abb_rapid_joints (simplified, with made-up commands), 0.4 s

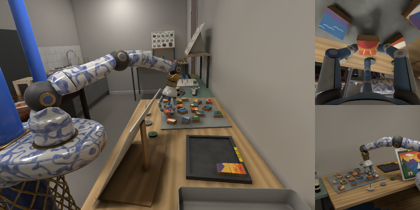R joints -50 69 -26 45 28 85 128, 482 393 61, -24 -10 -97, -11 -99 13, 44, tips 0 -32 147, 28 18 147, -21 12 144. Torso joints 589. Base. Camera 522 -536 448, -9 93 -35, 100 8 -6
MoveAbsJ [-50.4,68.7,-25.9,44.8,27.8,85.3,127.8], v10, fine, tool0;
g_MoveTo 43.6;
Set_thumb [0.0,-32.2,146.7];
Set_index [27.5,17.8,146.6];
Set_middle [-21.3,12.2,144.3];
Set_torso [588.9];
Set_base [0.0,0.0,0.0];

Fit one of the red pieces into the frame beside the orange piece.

MoveAbsJ [-46.4,65.7,-25.6,47.2,21.1,85.6,106.4], v200, fine, tool0;
g_MoveTo 29.4;
Set_thumb [0.0,-25.1,144.7];
Set_index [21.9,9.3,144.6];
Set_middle [-21.3,12.2,145.3];
